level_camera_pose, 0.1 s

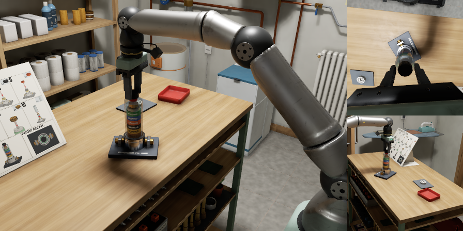R -115 440 998, 0 100 0, -41 0 -91, 46. Camera 651, 1 46 89, 100 -3 0
R471610499500600500459500409046

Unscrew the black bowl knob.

R471610499500600500422500438046
